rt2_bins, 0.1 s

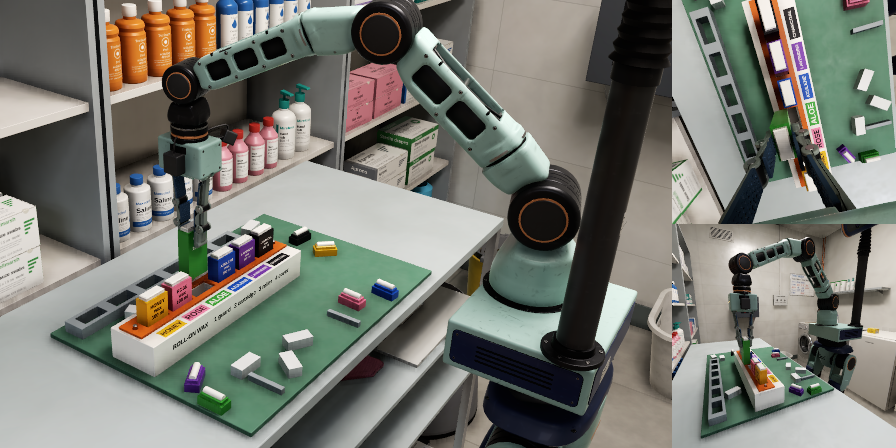R 608 147 184, -1 -1 -100, -100 1 1, 24. Base. Camera -249 1133 847, 44 -78 -44, -85 -52 6

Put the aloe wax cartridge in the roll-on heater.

0 123 129 127 128 128 128 255 128 128 128
